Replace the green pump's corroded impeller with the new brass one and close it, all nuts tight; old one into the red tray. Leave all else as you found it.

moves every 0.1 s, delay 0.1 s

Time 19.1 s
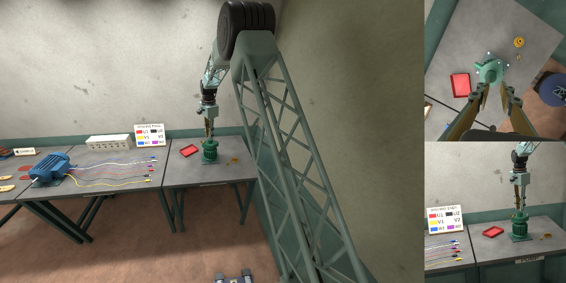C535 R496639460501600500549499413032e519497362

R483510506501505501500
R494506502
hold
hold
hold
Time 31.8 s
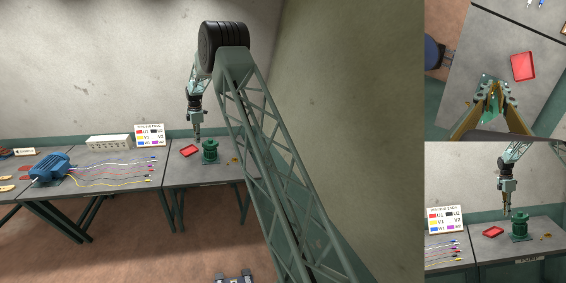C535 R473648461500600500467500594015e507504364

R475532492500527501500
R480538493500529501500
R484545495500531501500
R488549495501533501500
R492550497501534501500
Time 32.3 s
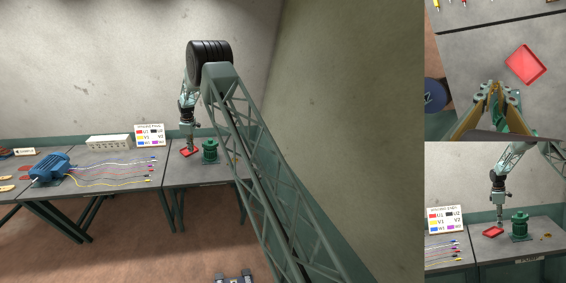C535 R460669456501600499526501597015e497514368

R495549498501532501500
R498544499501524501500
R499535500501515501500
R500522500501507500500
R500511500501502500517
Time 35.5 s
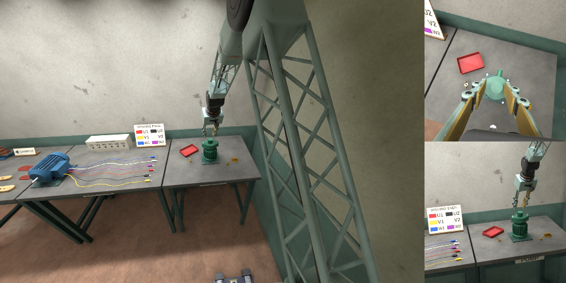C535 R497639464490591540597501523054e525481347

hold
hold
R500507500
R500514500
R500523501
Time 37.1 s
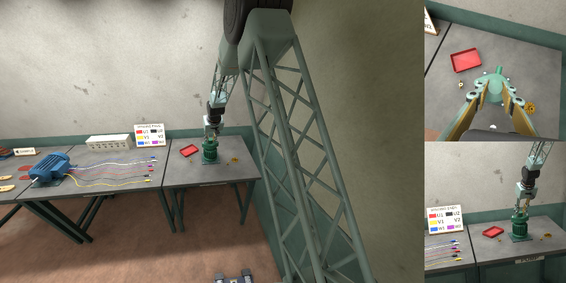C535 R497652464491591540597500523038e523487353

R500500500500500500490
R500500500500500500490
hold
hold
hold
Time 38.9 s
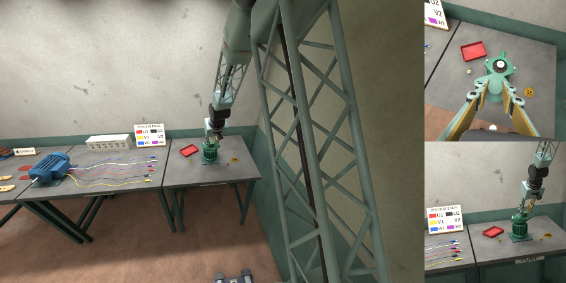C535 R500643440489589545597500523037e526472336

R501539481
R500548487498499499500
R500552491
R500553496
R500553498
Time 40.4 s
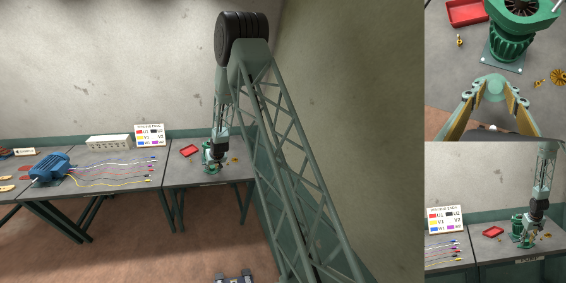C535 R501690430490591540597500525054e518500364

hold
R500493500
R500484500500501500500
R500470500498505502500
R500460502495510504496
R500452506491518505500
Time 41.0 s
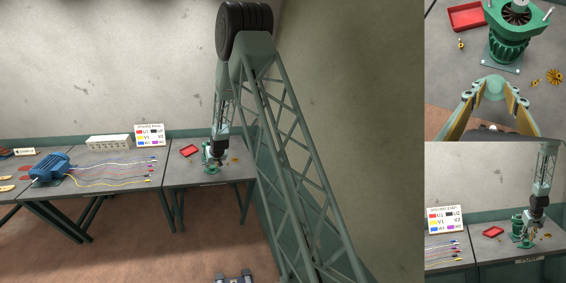C535 R501683430490591540598501522054e519494359

R499451511488523506493
R497454516487525505500
R497458521488524504497
R496465525489523503500
R497470529490522502497
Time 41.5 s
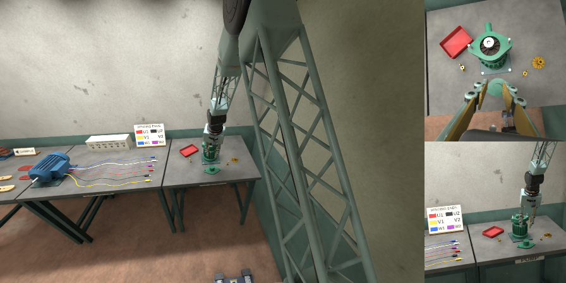C535 R500658437494597525597511480044e523482348

R496476534490522501500
R495482538490523501500
R496489543490523500500
R496493543490522499500
R497498534494516499500
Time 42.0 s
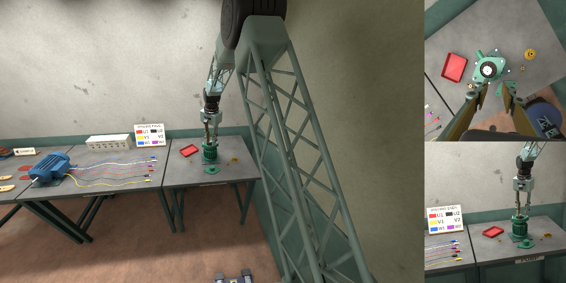C535 R498646455499600506580505440041e522492358

R498501522498508500497
R499500510501503500500
hold
hold
hold
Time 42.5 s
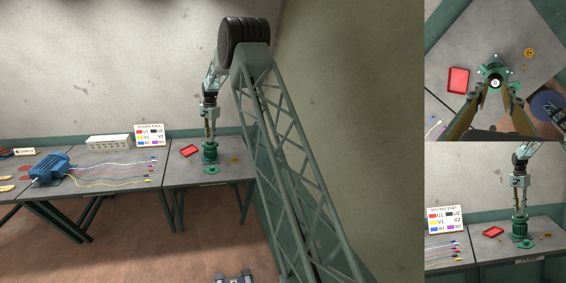C535 R497645466500600499570499428038e521502366

hold
hold
hold
R500509500
R500517500
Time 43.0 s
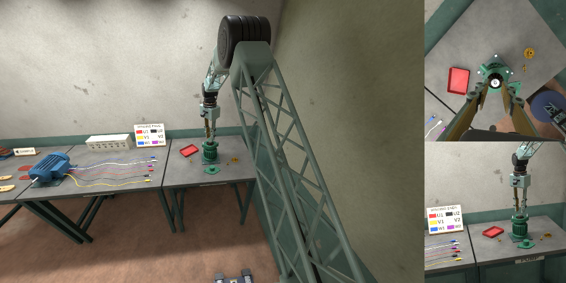C535 R497645466500600500570500428038e521502366

R500519501
R500514500
R500507500
hold
hold
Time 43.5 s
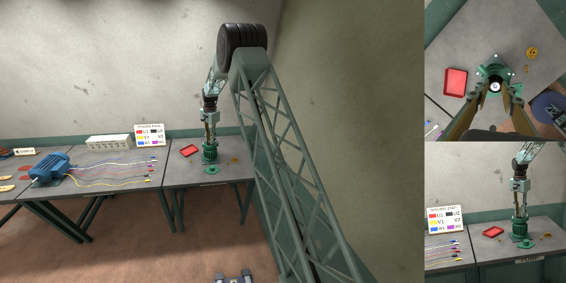C535 R497653466500600500570500428038e520505369

R500500500500500500462
hold
hold
hold
hold
hold
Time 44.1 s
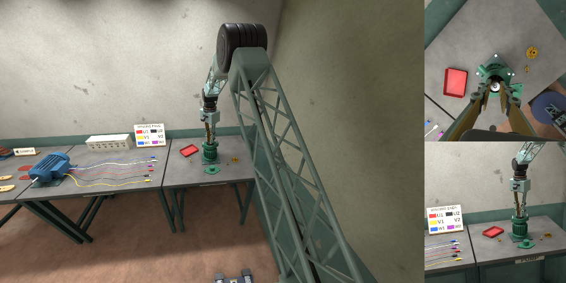C535 R497653466500600500570500428025e520505369

hold
hold
hold
hold
R500500500500484500500
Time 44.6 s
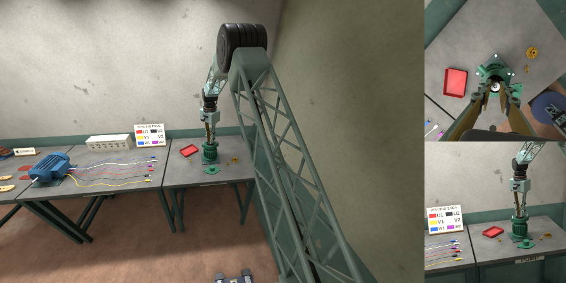C535 R497653466500600500570500428024e520505369

R500500500500467500500
R500500500500461500500
R500500500500461500500
R500500500500461500500
R500500500500463500510
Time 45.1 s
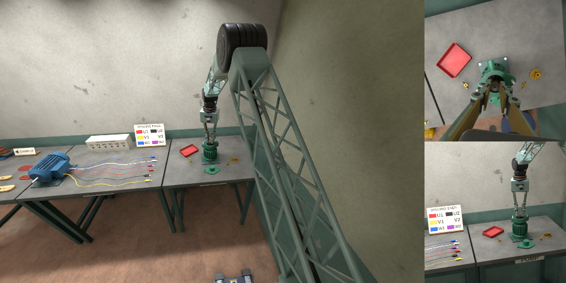C535 R497653466500600500597500475024e520505369

R500500500500477500509
hold
hold
R501500498500500500500
R505499490
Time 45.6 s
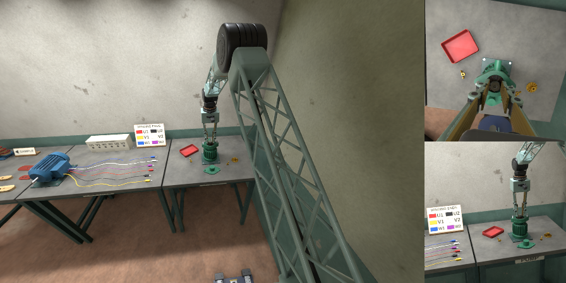C535 R497653466500600500599500510033e520505369

R508498482
R500498485
R491499495
R489500509
R494500520
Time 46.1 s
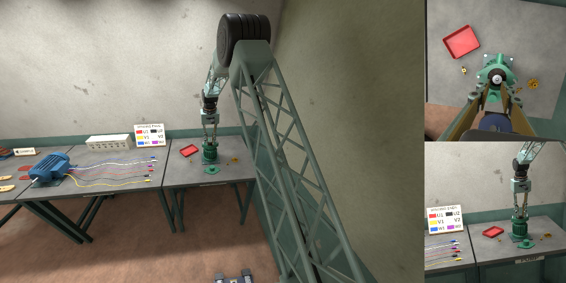C535 R496652461500600500599500510034e520501365

R495501526
R496501524
R504501516
R511501506
R511500491
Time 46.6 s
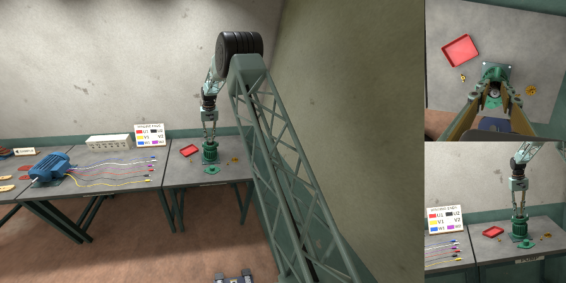C536 R497652471501600499599499510033e519509371

R505499480
R505499474
R504499476
R497500484
R490500494
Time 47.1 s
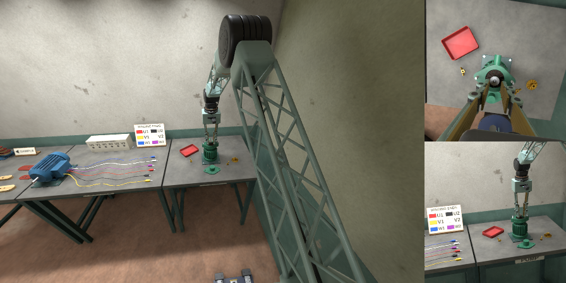C535 R499652461500600501599500510033e521501366

R489500509
R495500520
R496501526
R496501524
R503501516
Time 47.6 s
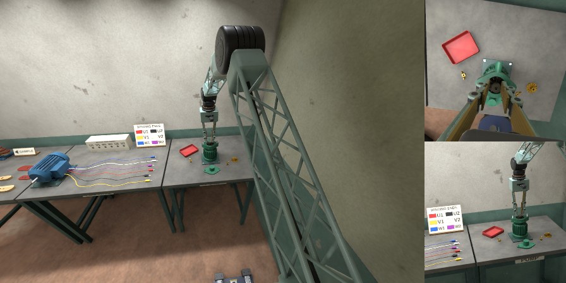C535 R496652467501600499599499510034e519506369

R511501506
R512500491
R505499480
R505499474
R506499476
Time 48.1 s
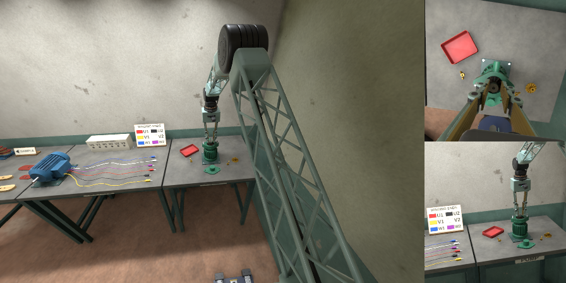C535 R498652467500600500600500510033e521505369

R505500484
hold
hold
hold
R494500501
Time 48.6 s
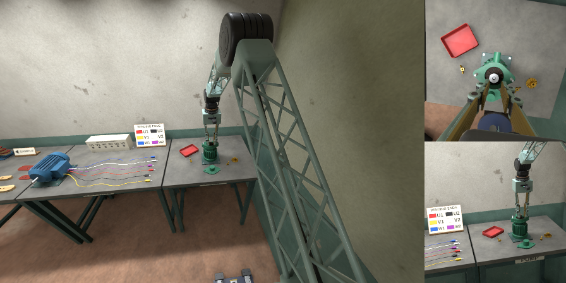C535 R499652460499600500599501511033e522500365

R487499502
R488499510
R495500520
R496500526
R496501524
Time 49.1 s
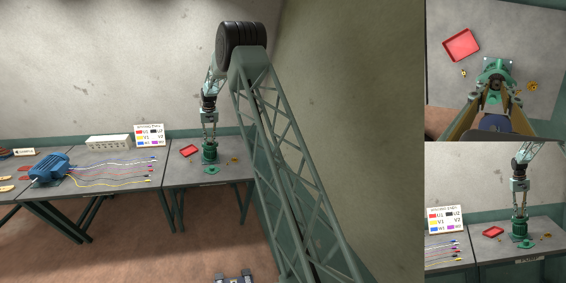C535 R496652464501600500599499510033e519504368

R503501516
R510501506
R512500491
R506499480
R505500473
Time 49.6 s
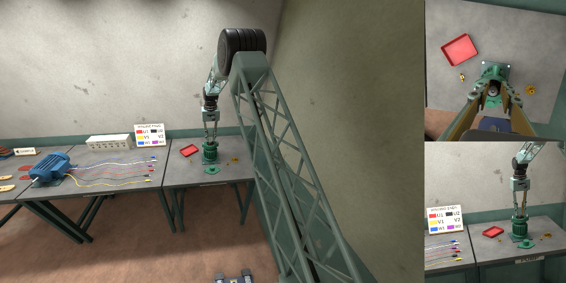C536 R498652469500600500600500510033e521508371

R505500475
R497500484
R490500494
R489500509
R495500520
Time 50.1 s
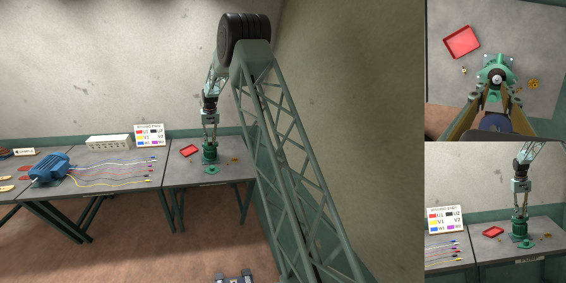C535 R497652460500600501599500510033e520501365

R495500527
R496500524
R504501516
R511501505
R511499491
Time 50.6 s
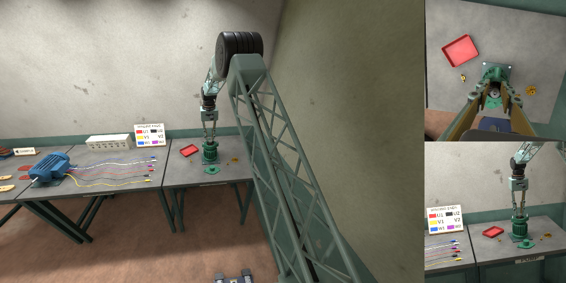C536 R497652471501600499599499510033e519509371

R505499480
R505499474
R504500475
R497500484
R490500495
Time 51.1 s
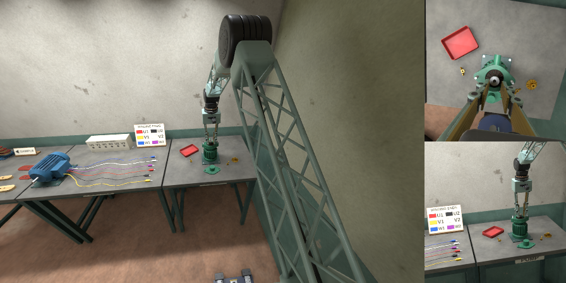C535 R499652461500600501599500510033e521501366

R489500509
R494500519
R495500526
R497501524
R504501516
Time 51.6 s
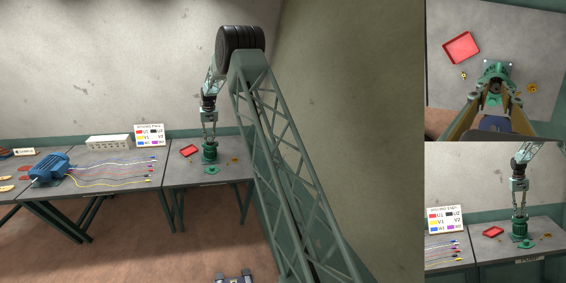C535 R495652468501600499599499510034e519506369

R511500505
R511499491
R505499481
R500499484
R496499494
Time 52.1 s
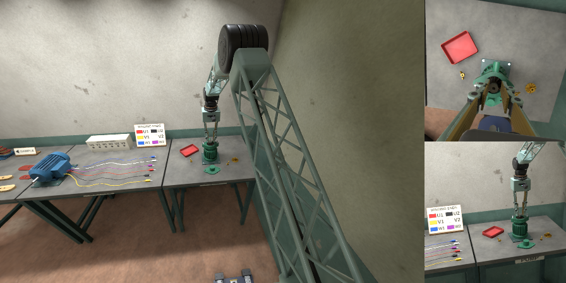C535 R498652466500600500599500510034e521506369

R496500499499500500467
hold
R500500500500500500500
hold
hold
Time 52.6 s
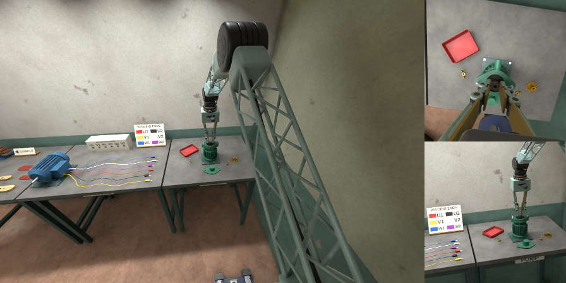C535 R497652466500600500599500510025e520504368

hold
hold
hold
hold
hold
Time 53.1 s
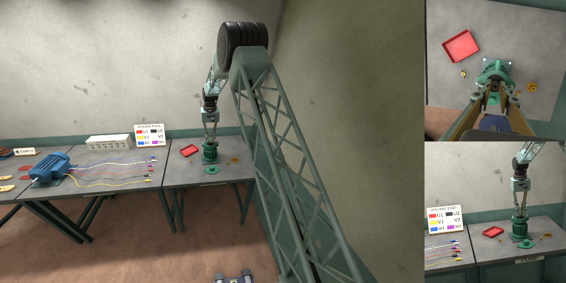C535 R497652466500600500599500510024e520504368

R500499500500492500500
R500498500500482500500
R500498500500472500500
R500499501500466500500
R500498501500470500500
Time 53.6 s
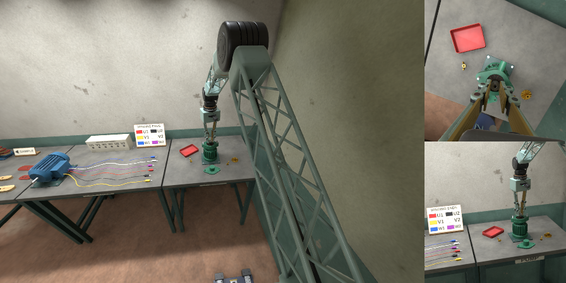C535 R497651466500600500591500541024e520504368

R500497500500478500500
R500498500500488500500
hold
hold
hold
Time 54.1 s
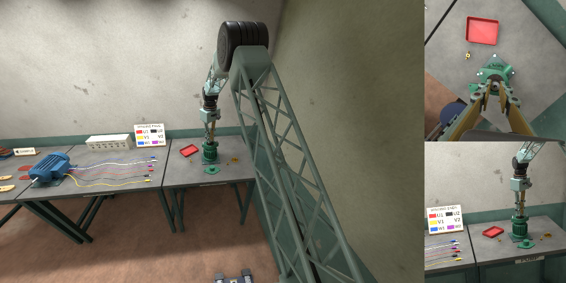C535 R497651466500600500576500565024e520504368

R500493500
R503488500
R512485503500501500500
R523489506500502500500
R533495509500504500500
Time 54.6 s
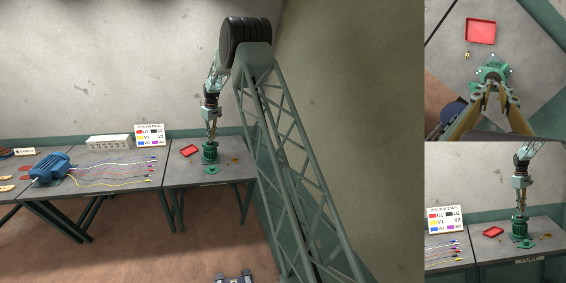C535 R501646467500600500577500564024e522502367

R540501511500505500500
R540508511500504500500
R536514510500504500500
R531520509500504499500
R528525508501504498500
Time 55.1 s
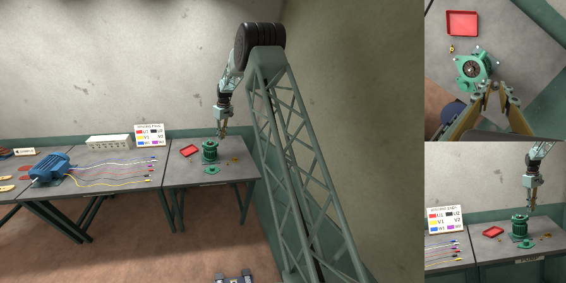C535 R520649472499600499582502557024e533504371

R524532506501504499500
R521538505501504499500
R517544505501504499500
R513547504501505499500
R509549503501505500500
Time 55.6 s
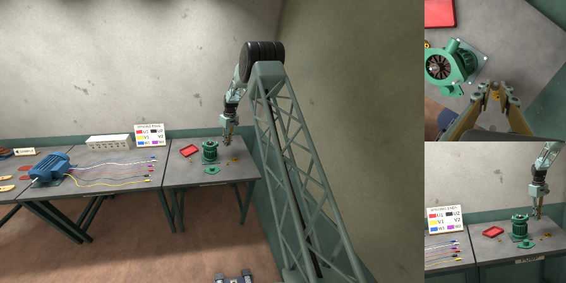C535 R532669475500600499586501551024e539515379

R506549501501505500500
R503543500501504500500
R500534500
R499521500
R500512500501500499513
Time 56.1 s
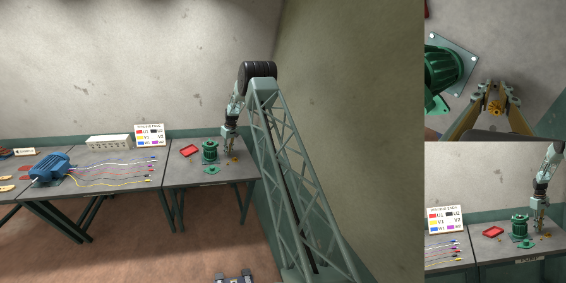C535 R534692476500600499589501545024e541529387

R500503500
hold
hold
hold
hold
R500493500
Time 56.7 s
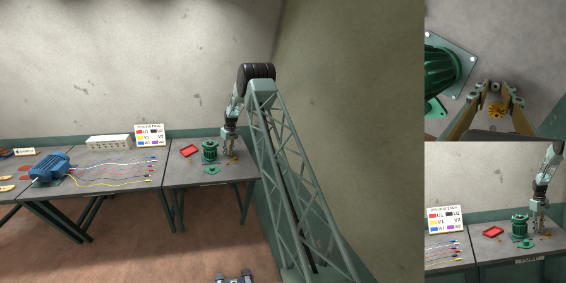C535 R534693476500600500589500545038e540530388

R500483500501501501500
R500468499503502501500
R499457498506503502500
R497449497508504502500
R496448497508505502500
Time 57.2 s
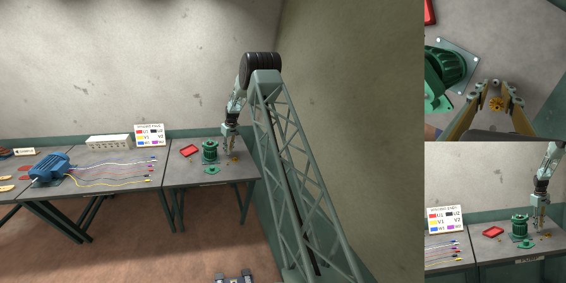C536 R534684475499600503590499543038e541519381

R491450496507505503500
R487452495507505503497
R483457494507504503500
R478463494506504503500
R474470493506504503500
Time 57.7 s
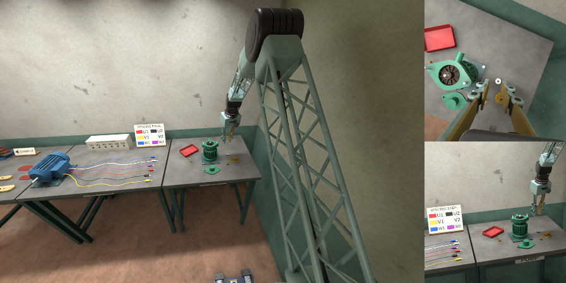C535 R528655473495598521594497534035e540496365

R468477492506504503500
R462485490506503503500
R458493490506503503497
R457499489506504504500
R459502490506504504500
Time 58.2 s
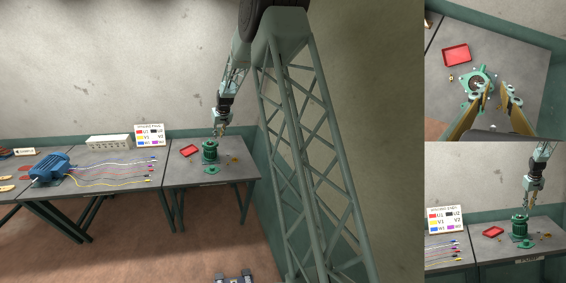C535 R510644468493594534596498526032e531485353

R472506493504502503500
R485509496502500501500
R496508499
hold
hold
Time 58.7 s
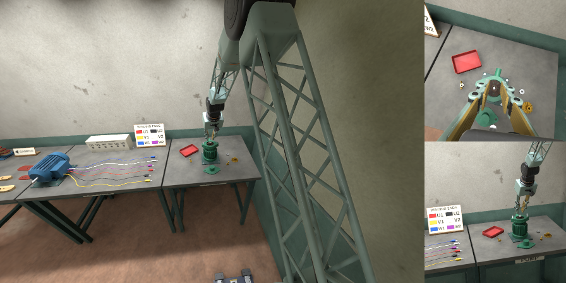C535 R497647465492591540597499523032e524485351

R500500500500500501500
hold
R500505500
R500513500
R500519500
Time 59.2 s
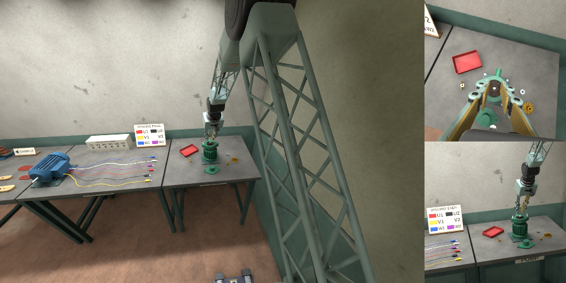C535 R497647465491591540597500523032e524485351

R500518500
R500512499
R500506500
hold
hold
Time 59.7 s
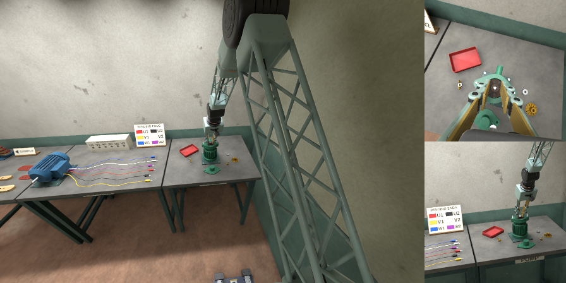C535 R497655465491591540597500523032e523489355

R500499499500500500468
hold
R500500500
hold
hold
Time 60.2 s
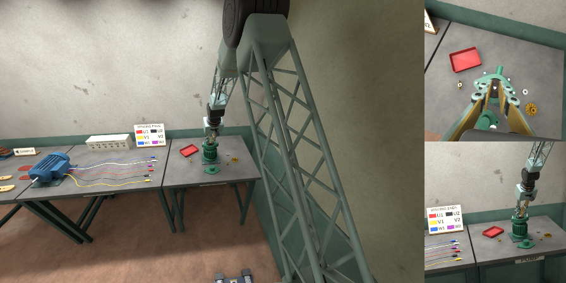C535 R497655465491591540597500523021e523489355

hold
hold
hold
hold
hold
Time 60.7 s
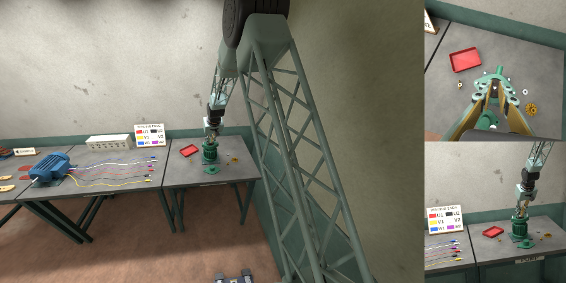C535 R497655465491591540597500523020e523489355

R500494500
R500486500
R500476500
R499470501
R495466502
R488470504500499500500
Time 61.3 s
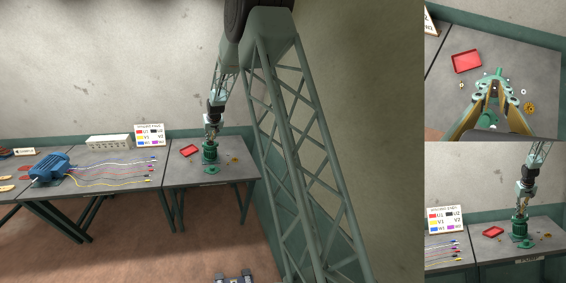C535 R497648465491591540597500523020e524486352

R474482510
R461498520500498500500
R454505523500497500500
R454506523502497500500
R456508520502496501500
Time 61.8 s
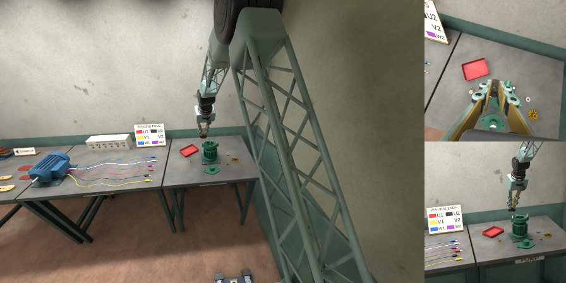C535 R484640471490592538597500525020e517488352

R460512518502497502500
R465519517502497502500
R468523515502497502500
R472528513502497501500
R476533511502497501500
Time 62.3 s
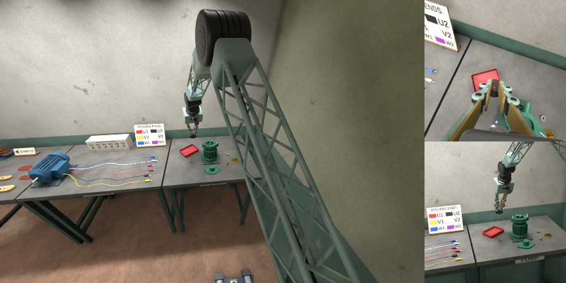C535 R461648483488592538595500531020e505501361

R481538509501497501500
R485542506501497501500
R490545504501497501500
R494544503
R498535501501498501500
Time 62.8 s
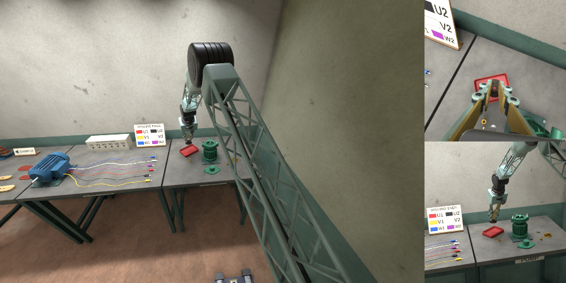C535 R451668487486592538594499535020e498517370

R500523499
R501509499
R501503500
hold
hold
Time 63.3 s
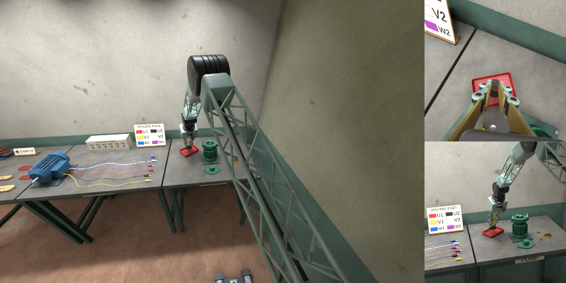C535 R450679488485591538593500537020e496523374

R500505501
R500511502
R499519503
R500520502
R500515500
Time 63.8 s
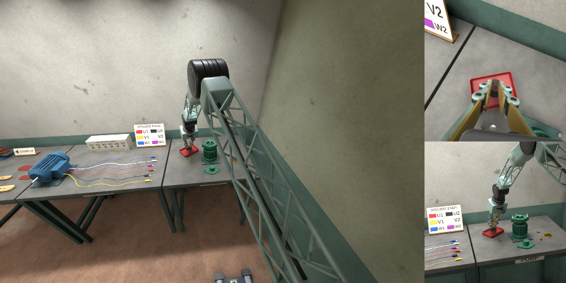C535 R450684489485591538593500537020e496527376

R500509499501500500512
hold
R500502500
hold
hold
